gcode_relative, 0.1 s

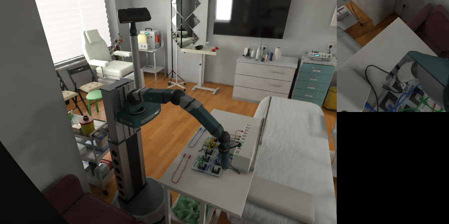R 731 79 933, 1 60 -80, 18 -79 -59, 0, tips 9 55 118, 20 33 118, 6 46 68. Base. Camera 1026 -962 1915, -51 71 -49, 82 57 -3

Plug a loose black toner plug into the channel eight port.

G91 G1 X1.0 Y-2.1 Z13.2 A0.0 B0.0 C1.0 S0.0
